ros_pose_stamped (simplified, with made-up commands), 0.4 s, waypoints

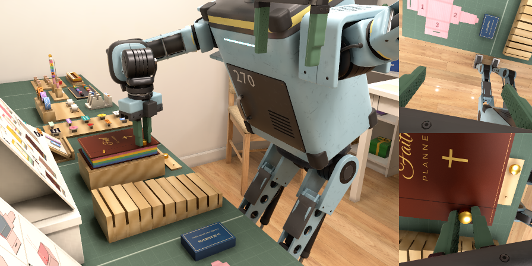R 417 -78 109, 0 0 -100, -94 -35 0, 19. L 330 353 402, 0 0 -100, 0 -100 0, 110. Base. Camera 738 810 506, -45 -81 -38, -87 49 0
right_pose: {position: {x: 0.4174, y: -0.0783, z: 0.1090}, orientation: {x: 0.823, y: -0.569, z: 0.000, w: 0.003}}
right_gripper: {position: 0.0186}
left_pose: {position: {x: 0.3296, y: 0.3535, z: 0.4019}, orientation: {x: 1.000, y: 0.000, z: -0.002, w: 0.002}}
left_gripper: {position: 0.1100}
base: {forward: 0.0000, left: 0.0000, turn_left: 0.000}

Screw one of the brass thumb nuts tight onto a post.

right_pose: {position: {x: 0.4171, y: -0.0782, z: 0.1096}, orientation: {x: 0.772, y: -0.635, z: 0.000, w: 0.002}}
right_gripper: {position: 0.0336}
left_pose: {position: {x: 0.3292, y: 0.3535, z: 0.4020}, orientation: {x: 1.000, y: 0.000, z: -0.002, w: 0.002}}
